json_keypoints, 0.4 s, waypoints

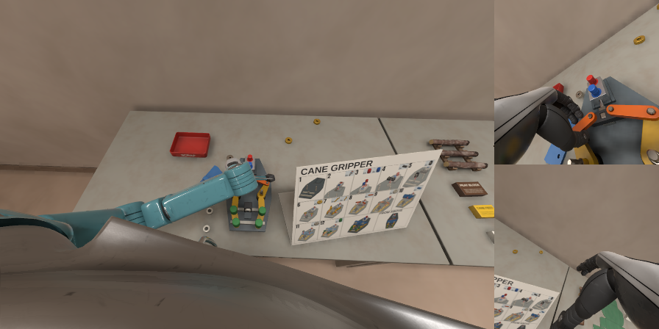R 426 -363 1298, 0 0 -100, 100 0 0, 96, tips 15 -12 123, 21 106 124, 4 106 125. L 403 136 840, 0 0 -100, -81 -59 0, 24, tips 15 -29 124, 24 -68 125, 6 -67 125. Base. Head 15 57. Camera 111 18 1426, 52 14 -84, 26 -97 0
{"right": {"points": [426.1, -362.7, 1417.5, 367.9, -362.7, 1297.6, 483.9, -362.6, 1297.4], "thumb": [15.0, -12.0, 123.1], "index": [21.2, 105.6, 124.3], "middle": [4.0, 106.3, 125.3]}, "left": {"points": [402.7, 136.4, 959.9, 384.8, 123.1, 840.0, 420.3, 149.0, 839.9], "thumb": [15.4, -28.5, 123.5], "index": [23.5, -67.9, 124.9], "middle": [5.9, -66.9, 124.7]}, "base": [0.0, 0.0, 0.000], "head": [0.264, 1.001]}

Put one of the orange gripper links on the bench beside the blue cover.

{"right": {"points": [426.6, -362.4, 1418.3, 368.6, -362.5, 1298.3, 484.6, -362.5, 1298.3]}, "left": {"points": [402.7, 136.5, 959.9, 386.5, 124.5, 840.0, 418.6, 147.6, 839.9], "thumb": [15.2, -29.6, 124.1], "index": [23.8, -64.3, 125.1], "middle": [6.0, -63.6, 125.1]}, "base": [0.1, 0.0, 0.000], "head": [0.262, 1.000]}
